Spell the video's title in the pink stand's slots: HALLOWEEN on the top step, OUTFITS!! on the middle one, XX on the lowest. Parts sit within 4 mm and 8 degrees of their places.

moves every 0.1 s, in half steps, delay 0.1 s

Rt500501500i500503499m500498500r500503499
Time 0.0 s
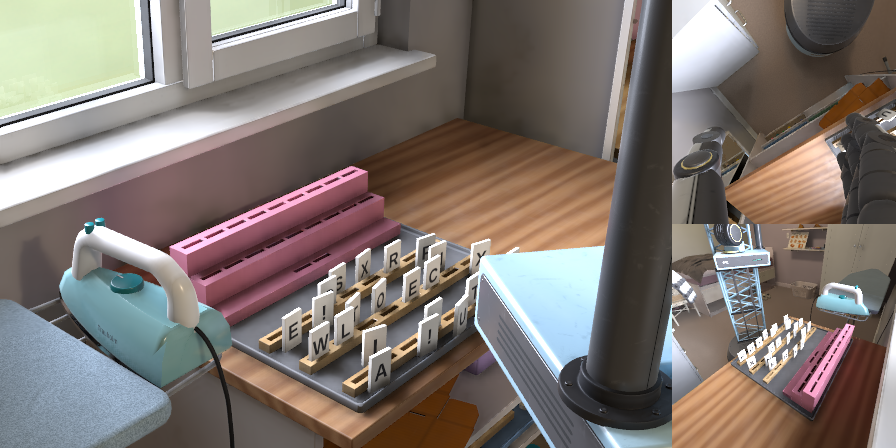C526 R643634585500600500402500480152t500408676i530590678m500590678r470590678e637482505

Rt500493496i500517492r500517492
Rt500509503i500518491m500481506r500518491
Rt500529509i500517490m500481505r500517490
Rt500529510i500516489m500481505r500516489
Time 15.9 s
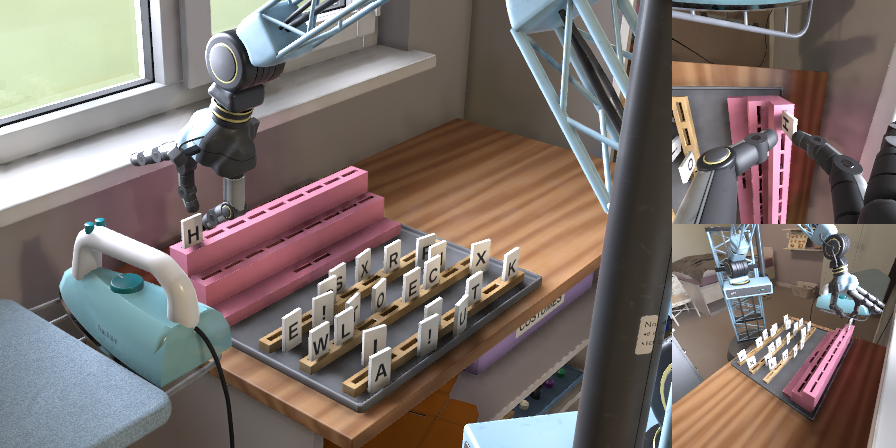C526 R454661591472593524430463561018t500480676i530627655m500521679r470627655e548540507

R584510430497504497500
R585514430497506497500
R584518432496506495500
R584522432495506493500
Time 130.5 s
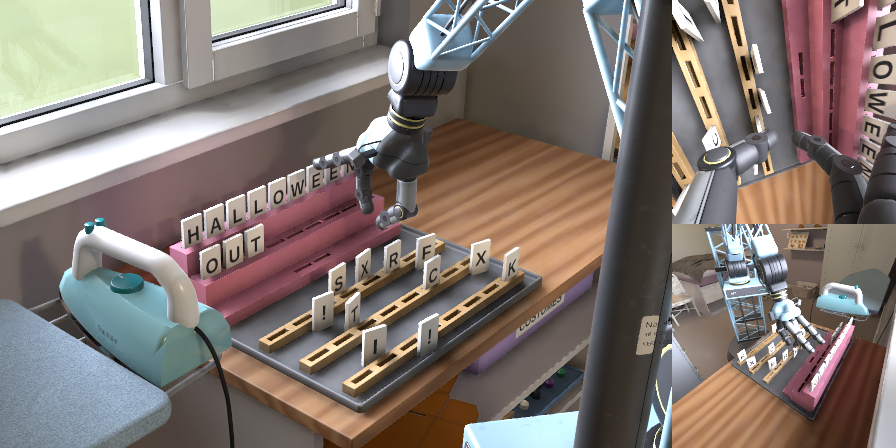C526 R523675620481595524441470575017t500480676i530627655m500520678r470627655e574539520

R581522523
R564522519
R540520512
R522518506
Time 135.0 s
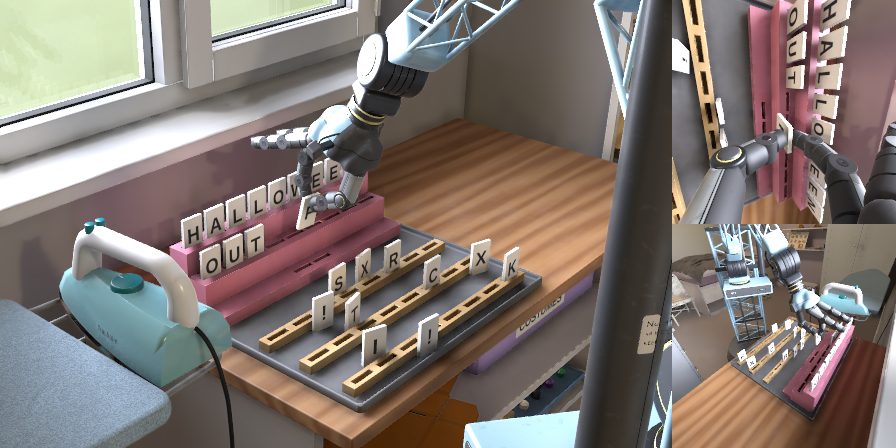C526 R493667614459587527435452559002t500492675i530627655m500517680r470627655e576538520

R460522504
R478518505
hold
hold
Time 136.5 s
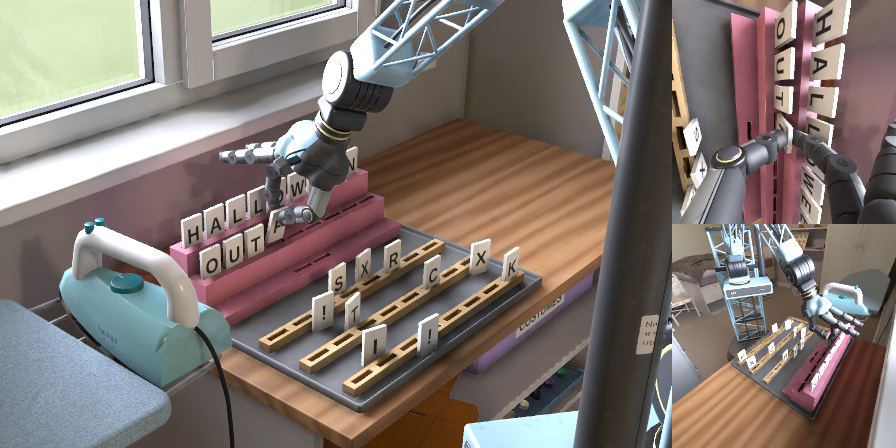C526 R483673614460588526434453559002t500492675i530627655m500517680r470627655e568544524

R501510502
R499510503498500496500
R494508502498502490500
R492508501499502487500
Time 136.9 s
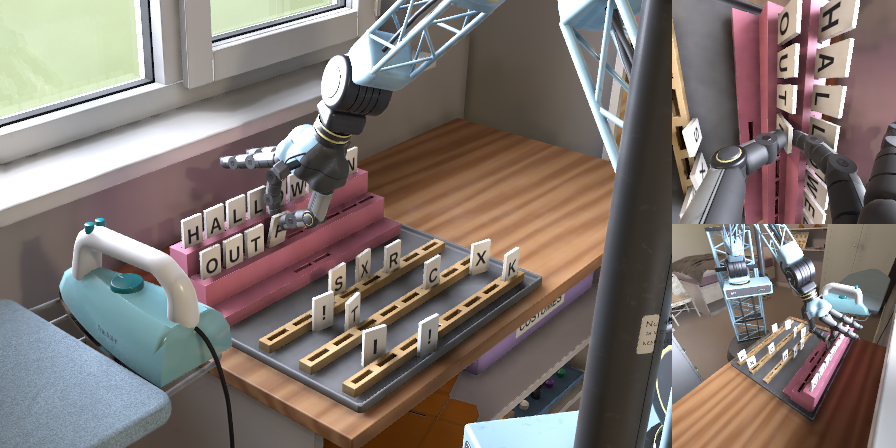C526 R483675615461589525434454559002t500492675i530627655m500517680r470627655e567545525

R490508498501502487500
R495506498502500488500
R496502500501500493500
R498502501
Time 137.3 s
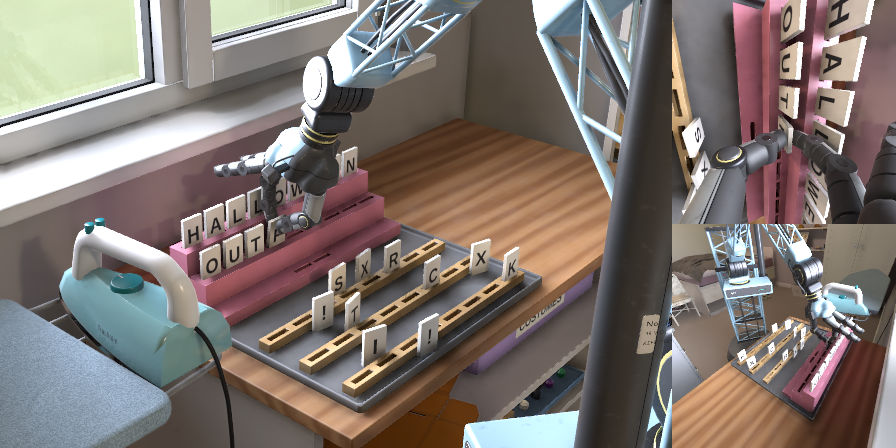C526 R481677615469592525431460560002t500492675i530627655m500517680r470627655e558546522

hold
hold
Rt500490500m500503500
Rt500492499m500505500
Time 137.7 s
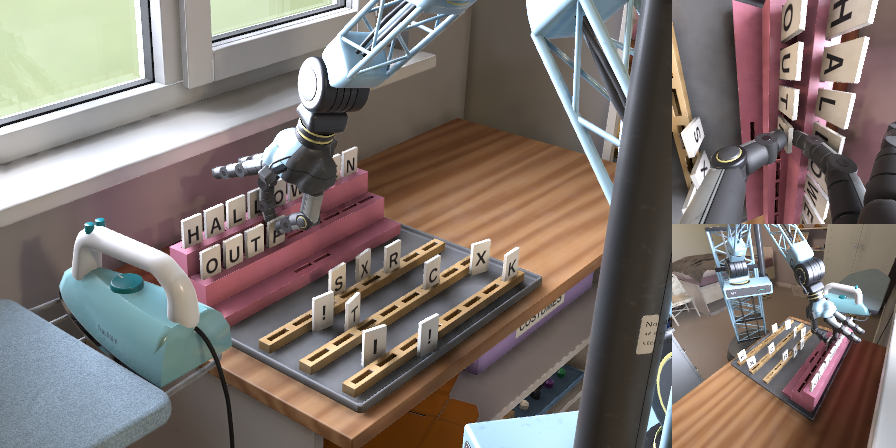C526 R481677615470592525430461560002t500492675i530627655m500517680r470627655e557546522

Rt500493498m500506500
Rt500493500m500503500
Rt500496501m500501500
Rt500499501m500499500
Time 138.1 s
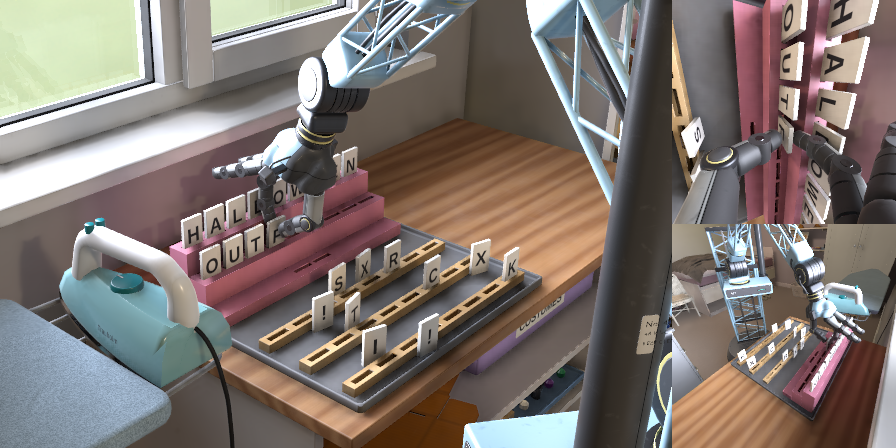C526 R481677615470592525430461560013t500484674i530627655m500521679r470627655e557546522

Rt500501501
Rm500498500
Rt500500501m500499500
Rt500498500m500500499
Rt500497500m500501499
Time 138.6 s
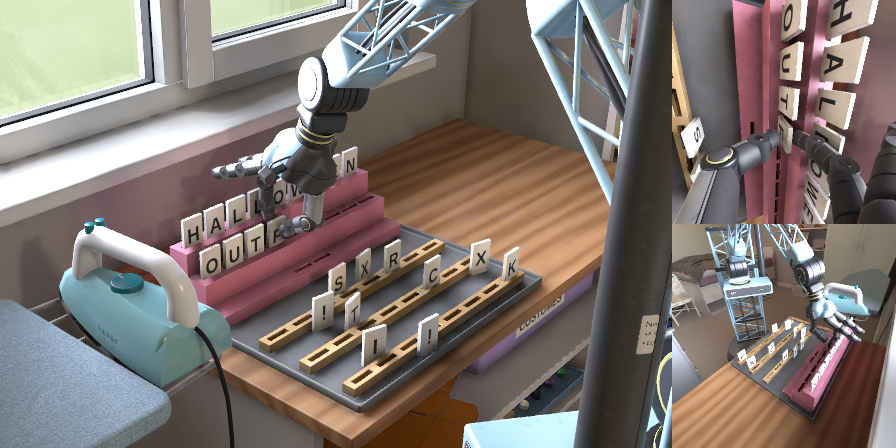C526 R481677615470592525430461560013t500483675i530627655m500519679r470627655e557546522

hold
R502496499
R500484500
R502472495
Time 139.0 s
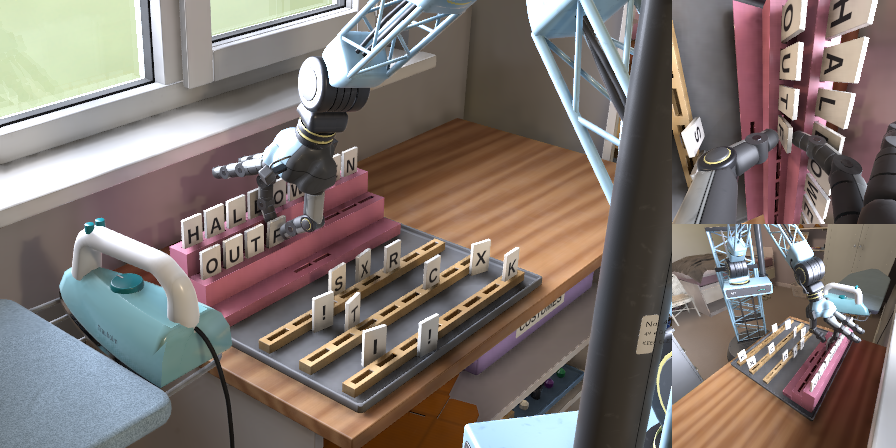C526 R481677615470592525430461560017t500480675i530627655m500520678r470627655e557546522

R518468471
R536474442499502498500t500499500
R550484418498508496500
R554496406496512495500
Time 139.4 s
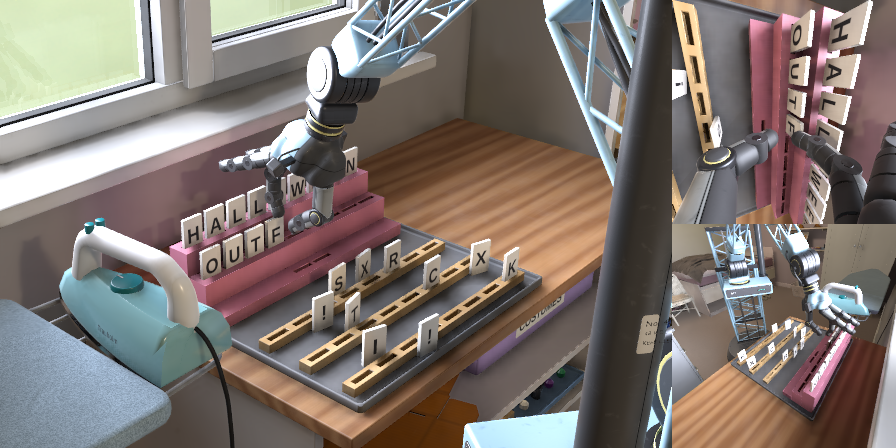C526 R486671607471592526431461561017t500480675i530627655m500520678r470627655e560540516

R555504403494518496500
R555506403493520494500
R555510403492522492500
R555512403492522492500
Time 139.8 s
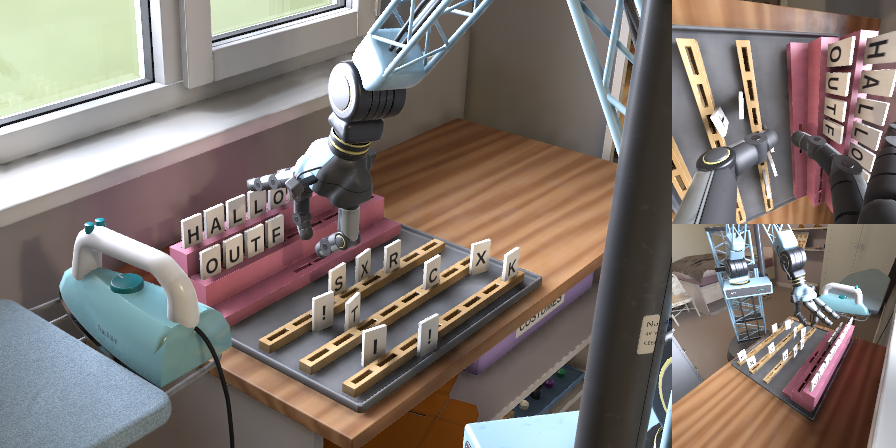C526 R497672587476594526438465570018t500479675i530627655m500520678r470627655e563530502

R558516404492522492500e508470440
R556516405493520494500e519474451
R555520408494514496500e522478458
R550522412494510496500e522480465
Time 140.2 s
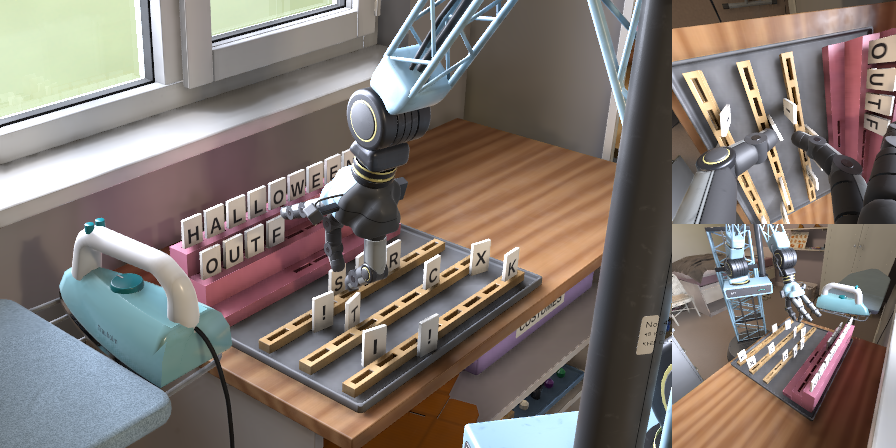C526 R509675567483595525448470580018t500479675i530627655m500520678r470627655e565524489

R543522426e518486475
R533522445e513490484
R522522465e505496496
R511518480e502502504
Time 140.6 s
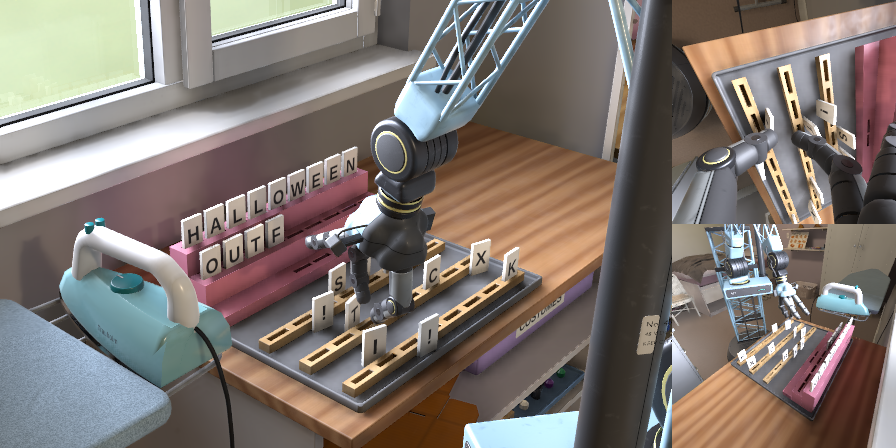C526 R517680553485596524450472582018t500479675i530627655m500520678r470627655e569520483

R505510491e500502506
Re501500502
hold
hold
hold
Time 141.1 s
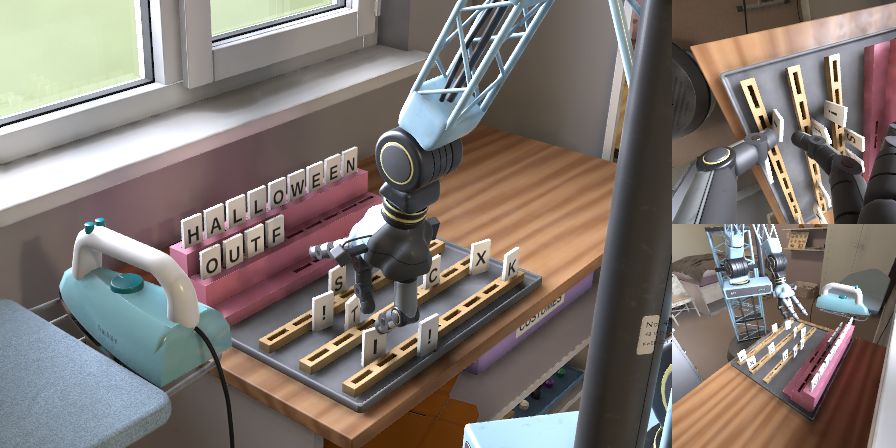C526 R518682552485596523450472582018t500479675i530627655m500520678r470627655e569520484

hold
R500512500
R501522502
R501530502
R500530500
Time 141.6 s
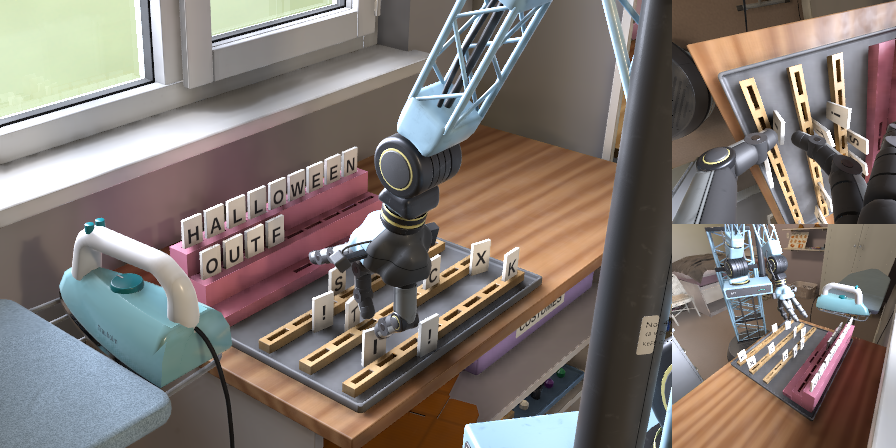C526 R518685552485596523450473582018t500479675i530627655m500520678r470627655e567521485

R500524500
R500518500
hold
hold
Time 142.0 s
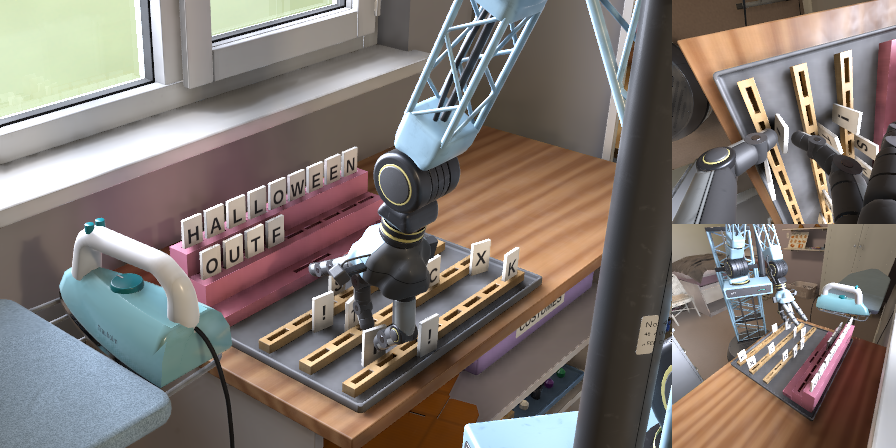C526 R518690552486596523450473582018t500479675i530627655m500520678r470627655e564524489

hold
Rt500512498m500492499
hold
Rt500510499m500492499
Rt500506499m500492498
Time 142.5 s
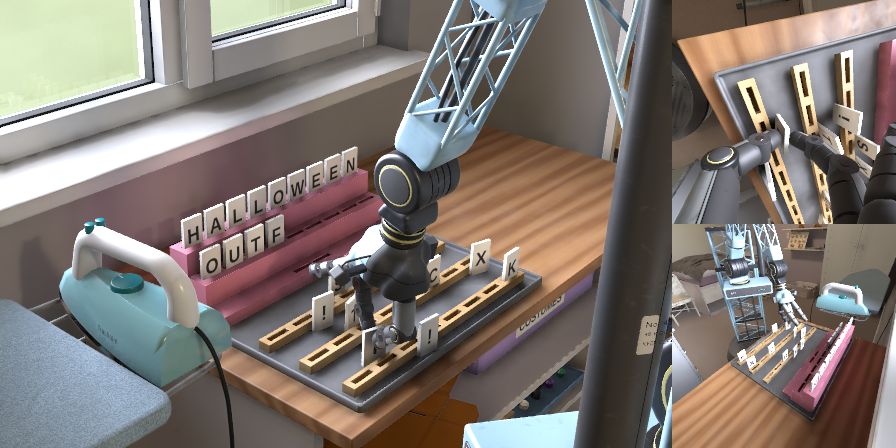C526 R518689552485596523450473582005t500487674i530627655m500515678r470627655e564524489

Rt500508499m500491498
Rt500511497m500490497
Rt500512496m500489496
Rt500512495m500488495
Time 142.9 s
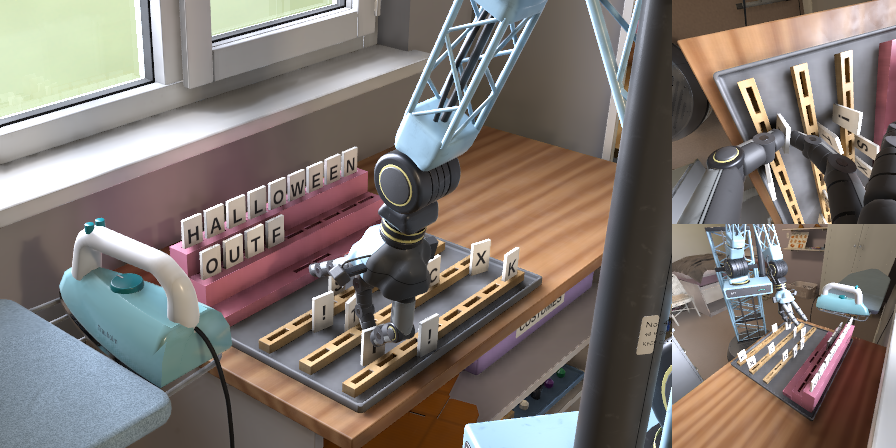C526 R518689552485596523450473582002t500490675i530627655m500515679r470627655e564524489

Rt500512494
Rt500511494
hold
hold
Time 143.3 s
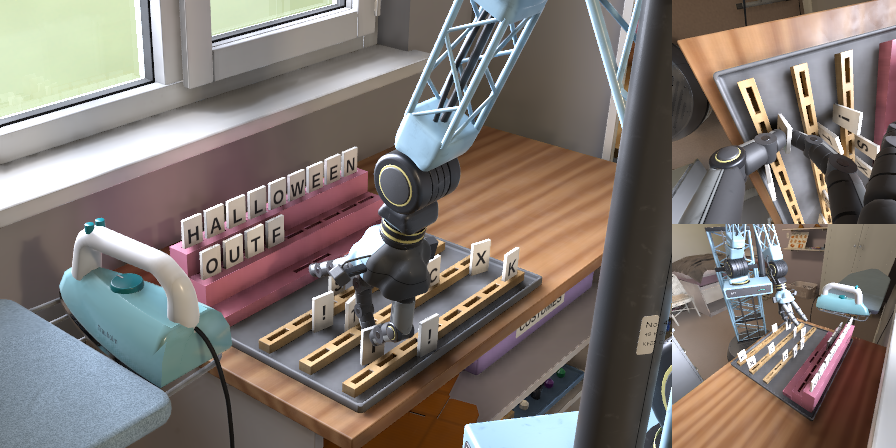C526 R518689552485596523450473582001t500492675i530627655m500516679r470627655e564524489

R500484500
R501466502
R496440512
R492428527501500502500
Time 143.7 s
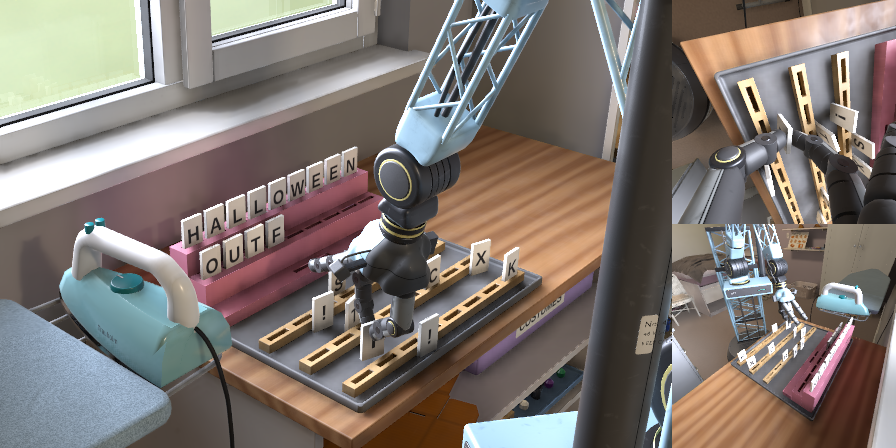C526 R518686552485596523450472582001t500492675i530627655m500516679r470627655e566522487

R482430555503496503500
R474444578504490505500
R468462596506486508500
R467472603507484512500
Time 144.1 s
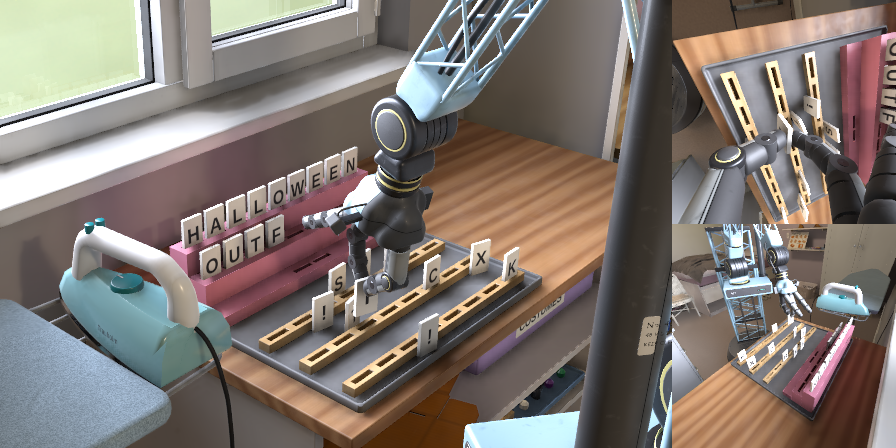C526 R515673562483595525448470580001t500492675i530627655m500516679r470627655e573520485

R467480603508482514500
R465486603508480514500
R463492604508480514500
R463494604508482514500
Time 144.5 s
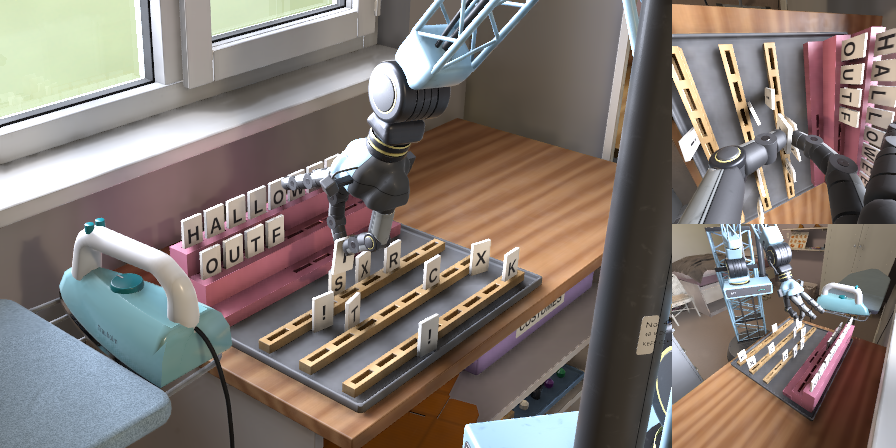C526 R507668583472592526441462571001t500492675i530627655m500516679r470627655e578524499

R463500604508482514500
R461504603507484512500
R462510600506488508500
R461512592505494507500
